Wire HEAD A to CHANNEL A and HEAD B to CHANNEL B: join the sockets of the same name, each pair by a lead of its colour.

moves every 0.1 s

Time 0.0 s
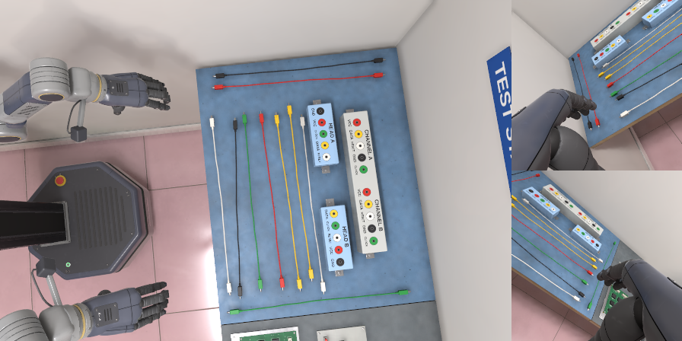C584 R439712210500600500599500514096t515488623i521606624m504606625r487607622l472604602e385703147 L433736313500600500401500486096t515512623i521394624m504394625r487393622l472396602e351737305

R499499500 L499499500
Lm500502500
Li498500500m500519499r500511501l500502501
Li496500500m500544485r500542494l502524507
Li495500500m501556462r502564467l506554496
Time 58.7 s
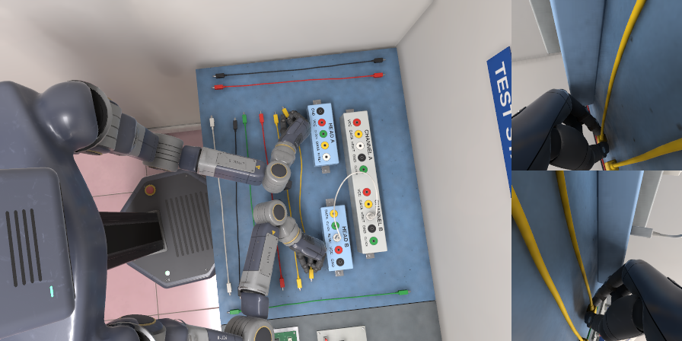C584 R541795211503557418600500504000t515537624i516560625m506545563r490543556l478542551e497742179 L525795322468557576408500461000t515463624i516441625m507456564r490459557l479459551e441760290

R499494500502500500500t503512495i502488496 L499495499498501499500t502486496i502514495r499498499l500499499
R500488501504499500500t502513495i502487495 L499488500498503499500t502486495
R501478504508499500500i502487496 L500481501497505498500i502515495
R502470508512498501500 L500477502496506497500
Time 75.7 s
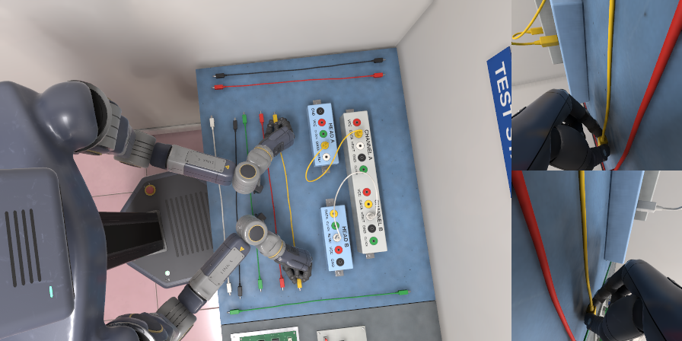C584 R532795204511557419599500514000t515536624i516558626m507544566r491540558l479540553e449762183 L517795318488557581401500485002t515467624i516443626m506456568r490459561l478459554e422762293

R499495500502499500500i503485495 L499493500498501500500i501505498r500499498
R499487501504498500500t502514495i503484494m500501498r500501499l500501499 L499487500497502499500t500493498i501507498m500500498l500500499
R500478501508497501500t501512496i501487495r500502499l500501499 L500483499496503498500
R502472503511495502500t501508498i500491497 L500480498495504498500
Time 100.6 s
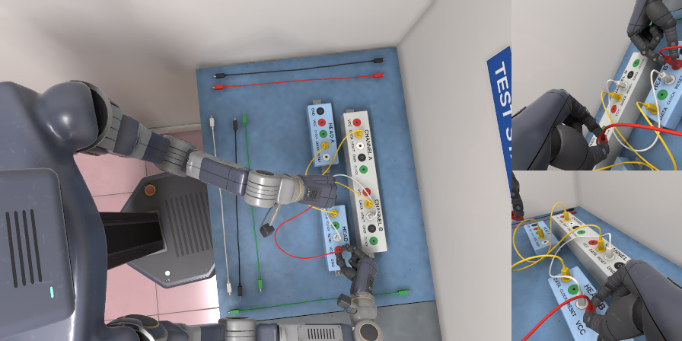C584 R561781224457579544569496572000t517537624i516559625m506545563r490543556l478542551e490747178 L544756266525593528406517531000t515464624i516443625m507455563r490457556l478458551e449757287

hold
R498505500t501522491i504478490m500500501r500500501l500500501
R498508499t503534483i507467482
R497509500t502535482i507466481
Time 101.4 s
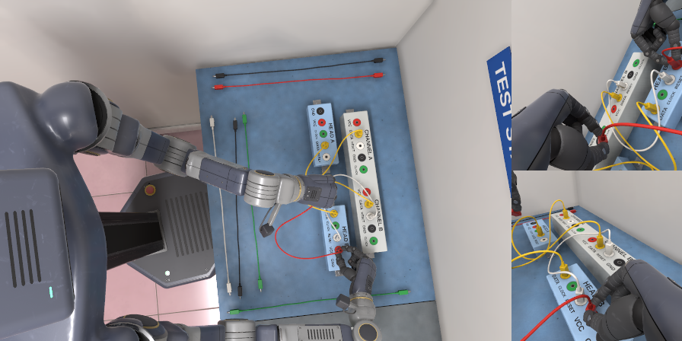C584 R561783224458579545569495572000t518538624i516558625m506545563r490543556l478542551e490747177 L543756266526593528406517531000t515464624i516443625m507455563r490457556l478458551e449757287

R496509501t503534481
hold
hold
R497507501t501518493i503482493 L507492501496499502500
R497504500t499500500i500499500 L514485502491499504500
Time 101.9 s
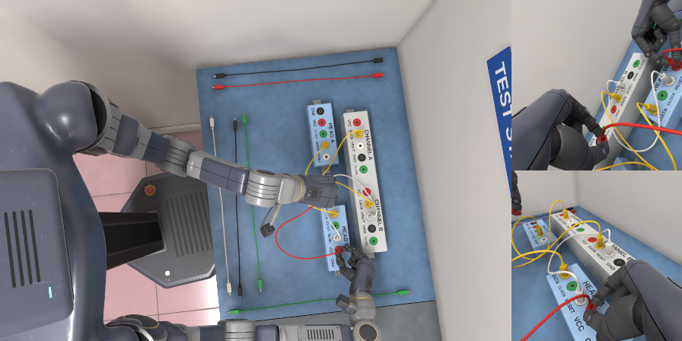C584 R561783224458579545569495572000t518538624i517558625m506545563r490543556l478542551e490747177 L545755266524594526406516530000t515464624i516443625m507455563r490457556l478458551e451756287

R498501499t500498500i500501500 L520484503488499506500
R498496499500499500500t500497500i499502500 L524486504486498507500
R500487498502500498500t499496500i499502499 L527488504485498506500
R503478497503501497500t499493500i499505499m500500502r500499502l500499501 L527491503485498506500
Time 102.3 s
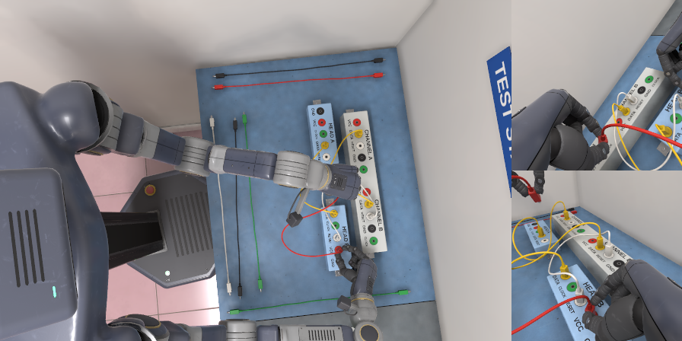C584 R561781223458579546569495573003t518535624i516561625m506545563r490543556l478542551e490747176 L555749266514599506404512524000t515464624i516443625m507455563r490457556l478458551e464749286

R505470496505501496500t498493500i499505500m500497504r500498505l500500503 L527495503485498506500
R507464497508500494500t498495500i499503500m500500505r500499504l500499504 L528499504485497505500
R509463500509500494500m500498505r500497504 L528505504485497505500
R510464504508500494500t499499500m500500507r500498504l501497504 L526510504485497505500
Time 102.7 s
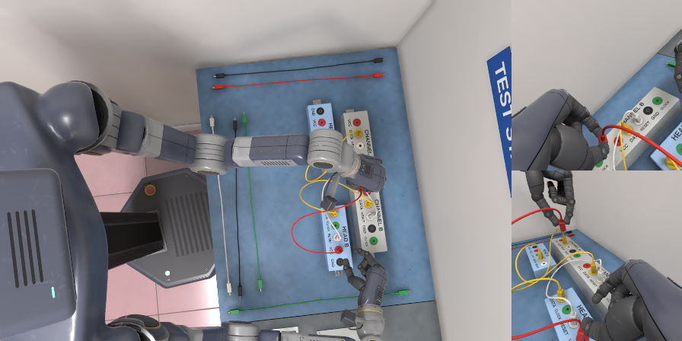C584 R565766222465576554568482571011t516529624i515566625m507544567r490541561l478541555e491746176 L568749266505599484402508518000t515464624i516443625m507455563r490457556l478458551e474741286

R512466509508500494500m500500505l501498503 L522515504485497504500
R514469513509501494500m500501504l501499503 L519520504485496504500
R516474519509501494500t499500500r500500502 L514525504485496504500
R517481525508500494500m500500502l500500502 L510527504485496503500
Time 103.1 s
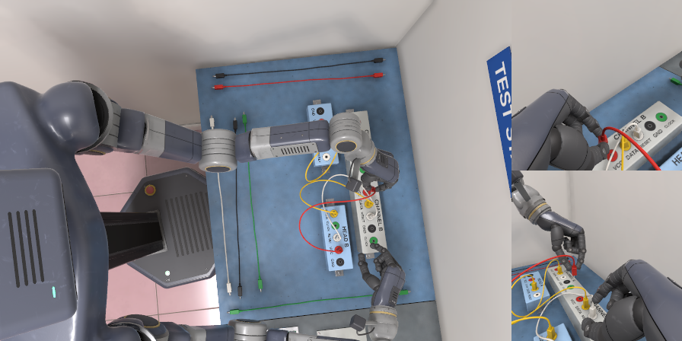C584 R572753228472572564566466567011t516528624i515566625m507544573r490540564l479539558e496742178 L577758267499592461401504512000t515464624i516443625m507455563r490457556l478458551e478737287

R517492529508501493500 L507529503486496503500
R515503530508501493500r500501501 L504528503487497503500
R509511522508501494500 L501523502491498502500
R504513512507501494500 L499517501495499501500
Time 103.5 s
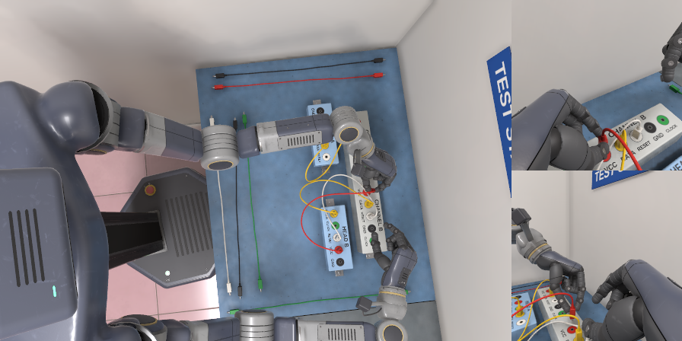C584 R579753240479566572563452562011t515528624i515566625m507543574r490540566l478539560e499740184 L580770267497583444400501507000t515464624i516443625m507455563r490457556l478458551e478737289

R500509505505500496500 L498509500498499500500
hold
hold
R499499500
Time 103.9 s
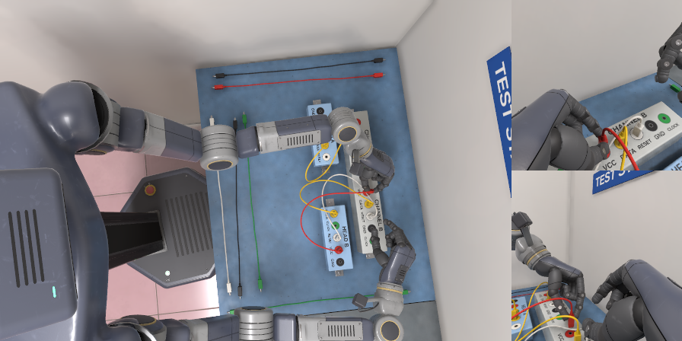C584 R580755241481563575561447559011t515528624i515566625m507543574r490540566l478539560e499741185 L580772267497582443400501506000t515464624i516443625m507455563r490457556l478458551e478738289

hold
hold
L498501500
L498504500
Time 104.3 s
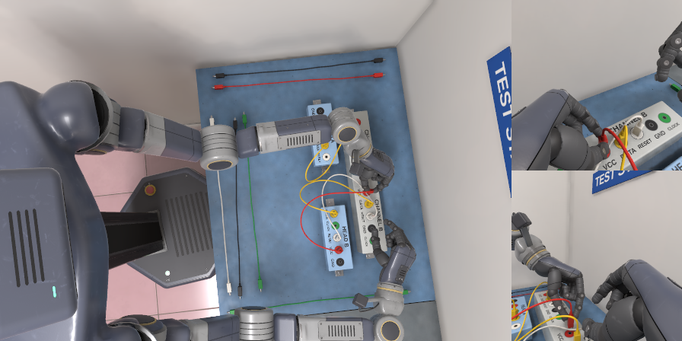C584 R580755241481563575561447559011t515528624i515566625m507543574r490540566l478539560e499740185 L580773267497582443400501506000t515464624i516443625m507455563r490457556l478458551e478738289

L498505500
L498505500
L498505500
L498505500
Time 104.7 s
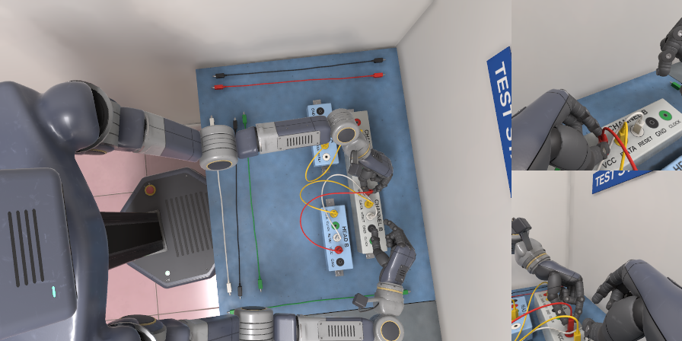C584 R580755241481563575561447559011t515528624i515566625m507543574r490540566l478539560e499740185 L580775267498582443400501506000t516464624i516443625m507455563r490457556l478458551e478738289

Lt501487496
hold
hold
L497506500t501478491i504522490r500500501l501500501
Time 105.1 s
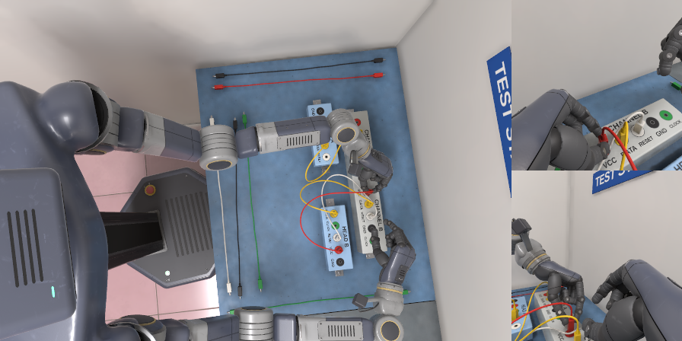C584 R580755241481563575561447559011t515528624i515566625m507543574r490540566l478539560e499740185 L580775267498582443400502506000t516464624i516443625m507455563r490457556l478458551e478738289

L496509500t503467484i506533482
L495512500t503466483i507534481
L494514499r500500499
L493516499l500500499
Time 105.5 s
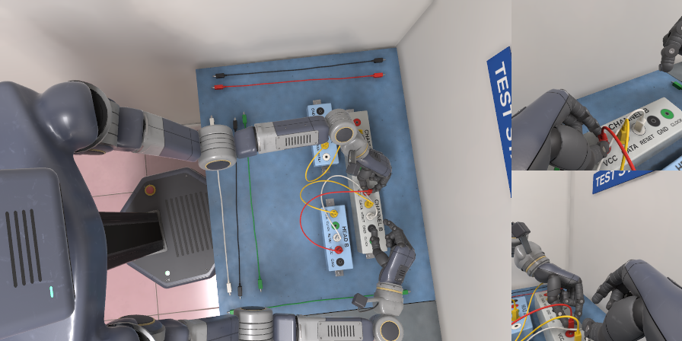C584 R580755241481563575561447559011t515528624i515566625m507543574r490540566l478539560e499740185 L579776267499582442400503505000t516463623i516443625m507455563r490457557l479458552e477739289

L493516498
L494516498
Lt504466483i507535480
L495512499
hold
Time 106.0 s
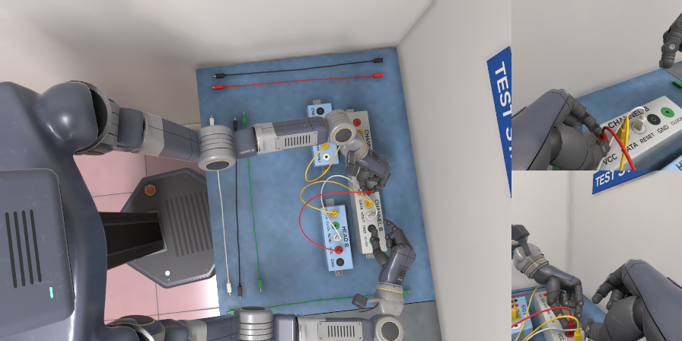C584 R580755241481563575561447559011t515528624i515566625m507543574r490540566l478539560e499740185 L579777267499582442400503505000t517463623i516443625m507455563r490458556l478458551e477739289

hold
R492496497497504499500 L495510500t503470485i506532483l500500501
R483492493493507497500 L495507500t501484494i503517493m500501504r500500503l501501503
R475493491490510496500 L494504501t499502500i500498499m499501509r500502508l501502507
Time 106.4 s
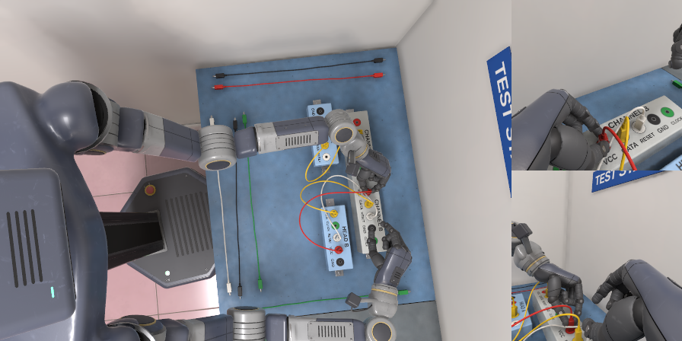C584 R577754239487567573563449559011t515528624i515566625m507543574r490540566l478539560e493746184 L579777267499582442400502506000t517463623i517442625m507455564r490458557l478459552e477739289

R472494490488512496500 L494499502t498509501i498492500m500501507r500502508l500502505
R471495490488512495500 L494491505503500501500t498511501i498492500m500500506r500501503
R471495490487511495500 L493481508505500500500t498510501i498494500m500501503r500500502l500500502
R471496490487511496500 L489472511508499499500t500504501m500500502r500500502
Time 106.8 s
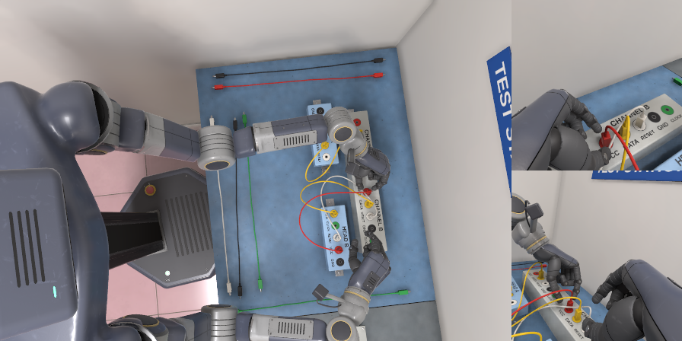C584 R565753234504580560571455555011t515528624i515566625m507543574r490540566l478539560e476756183 L577773269498584446400501506012t515472624i515434625m507457572r490459563l478461557e476740289

R472497491487511496500 L485468513510499499500i499500500m500500502
R473499490487511496500 L480468516513499500500t500499500r500500502l500500502
R473500490486511496500 L475471518515499500500i500502500
R473501490486511497500 L470476519516499500500
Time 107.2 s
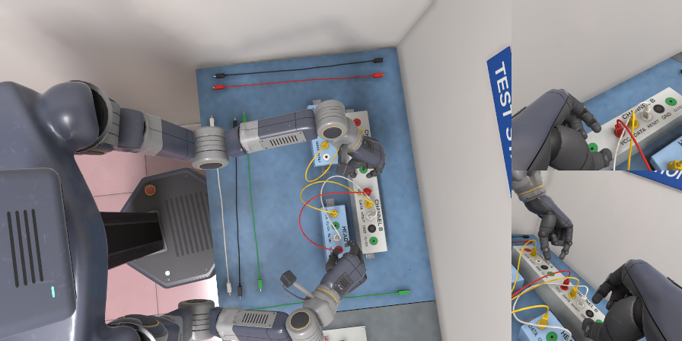C584 R554753228519590540578462550011t515528624i515566625m507543574r490540566l478539560e462761185 L569760277500593463400501504013t515473625i515433625m507457574r490459566l478461559e472744290

R472501491486510497500 L467480520516498500500e489509499
R473502491485510498500 L465484520516498500500
R474503490485510498500 L464488520516499500500
R474504490486510498500 L463492520516499501500
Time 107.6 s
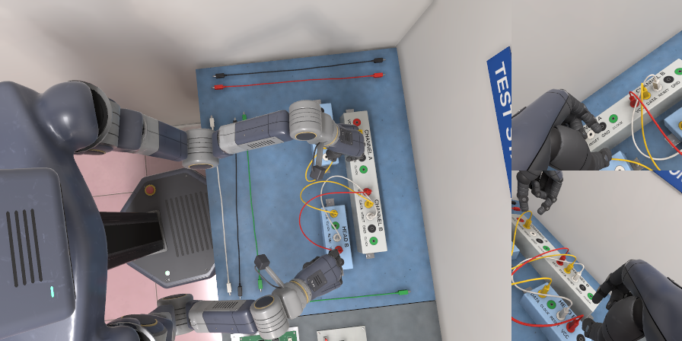C584 R543754223527595516584469545011t515528624i515566625m507543574r490540566l478539560e450762188 L554753286502599487400502501012t515472624i515434625m507457574r490459566l478460560e465749290

R474505490485510498500 L462495519516499501500
R474506490485510499500 L462498519516499501500
R475507490485509499500 L462501519516499501500
R475508490485509499500 L462504518516499501500
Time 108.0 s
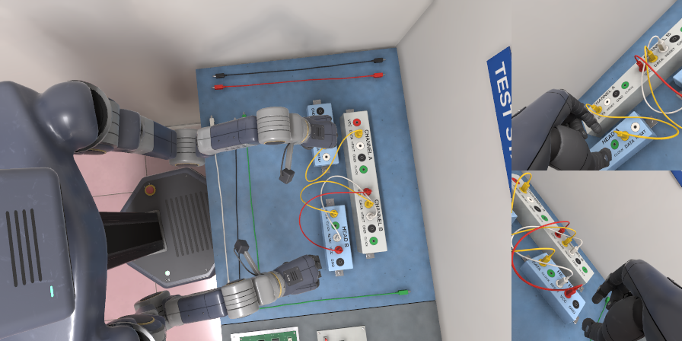C584 R531757218530595491589476538011t515528624i515566625m507543574r490540566l478539560e437762188 L537752296501599511400501499012t515472624i515434625m507457574r490459566l478460560e456754292

R475509490485509499500 L462506518516498501500
R476510490485509500500 L462508518516498501500
R477511490484508500500e481495496 L462511517516499501500
R478512491484508500500 L463514516516499502500
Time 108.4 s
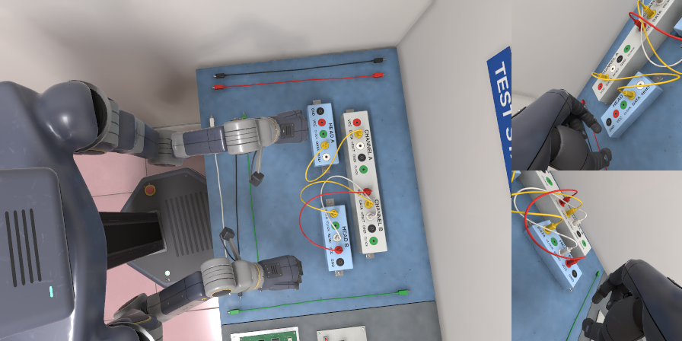C584 R521761212528590465594483530011t515528624i515566625m507543574r490540566l478539560e427759186 L521755305500594535400501497012t515472624i515434625m507457574r490459566l478460560e440760293

R478514491485508501500 L464516516516498502500
R479516491485508501500 L465519515516498501500
R480518491484508501500 L467523514516498501500
R482520493484507502500 L469527513516499501500
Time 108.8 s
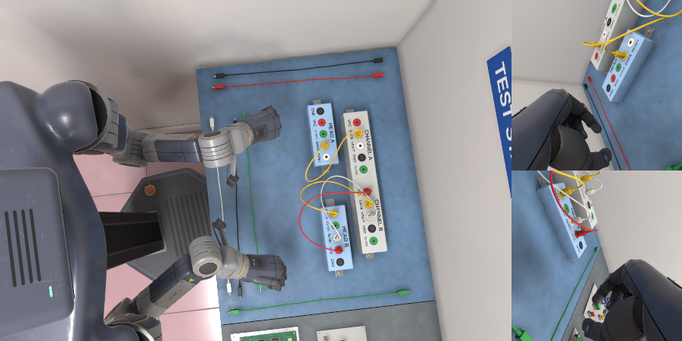C584 R511768208521579442597490522011t515528624i515566625m507543574r490540566l478539560e421757183 L505763312497582557400500494012t515472624i515434625m507457574r490459566l478460560e417762293

R484522494485507502500 L472530511516499501500
R487525494485506502500 L478534508516498502500
R491527496486506503500 L484535506516498502500
R495525498488505503500 L491530502514499501500
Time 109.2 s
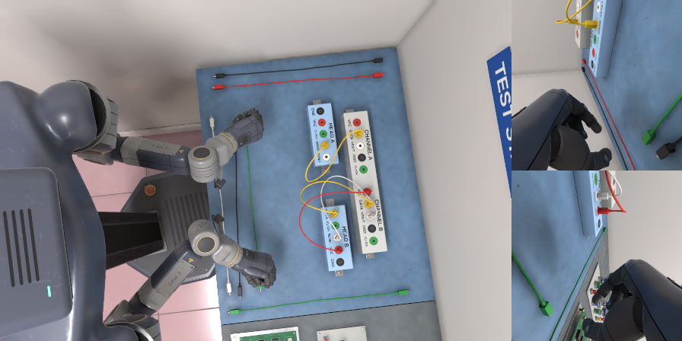C584 R505778205512564424599497514011t515528624i515566625m507543574r490540566l478539560e422758183 L495777317493566575400499492012t515472624i515434625m507457574r490459566l478460560e399758294

R498520499490504502500 L496522500511499501500
R499512499 L498512500507500500500
R499504499499501500500 L499503500502500500500
R498500500
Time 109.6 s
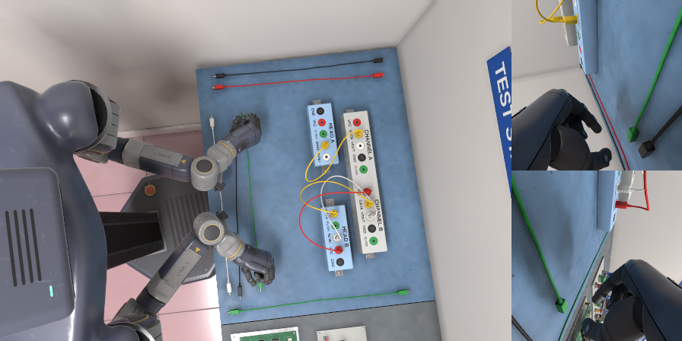C584 R505784204508557418599500510011t515528624i515566625m507543574r490540566l478539560e425759183 L494783318493557582400500491012t515472624i515434625m507457574r490459566l478460560e397758295

hold
R500501500 L499501500
R499509499 L499510500
R499518499 L499519499500499500500
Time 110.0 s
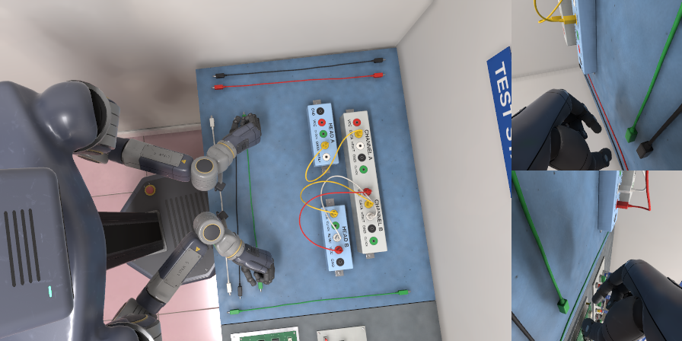C584 R505785204508557418600500510011t515528624i515566625m507543574r490540566l478539560e425759183 L494785318492558581400500491012t515472624i515434625m507457574r490459566l478460560e397758295

R499521499500499500500 L499521499
R499519499 L500520499
R499515499501499500500 L499515500
R499510500 L499509500500499499500
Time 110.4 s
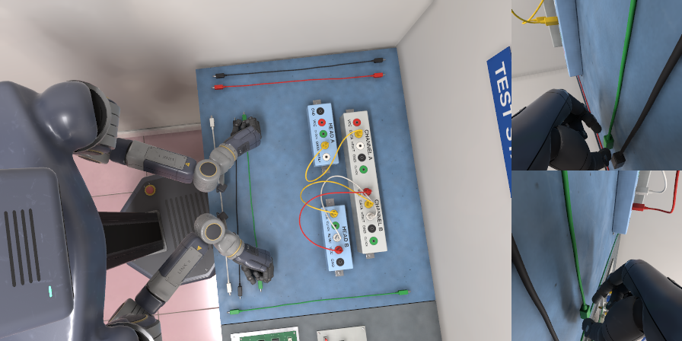C584 R505794204509557419599500511011t515528624i515566625m507543574r490540566l478539560e424758183 L494794317492557581400500490011t514471624i515434625m507457574r490459566l478460560e397758295

R499505500 L499506499
R499501500 L499502500500500500500
Lt502502501
Lt502502501
